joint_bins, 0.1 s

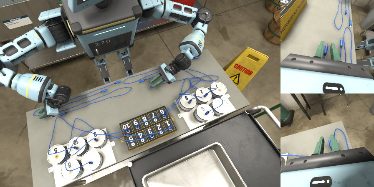R joints 136 66 -140 128 53 -112 -25, 357 -502 51, -1 -83 -56, -100 2 -2, 22. L joints 86 66 -79 119 118 -43 122, 412 149 49, 2 -82 -58, -100 -3 0, 22. Torso joints 431. Base. Camera 825 -92 876, -41 15 -90, 37 93 -1

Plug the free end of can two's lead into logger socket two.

120 130 133 131 121 127 127 50 126 126 129 123 132 123 118 50 127 128 128 128
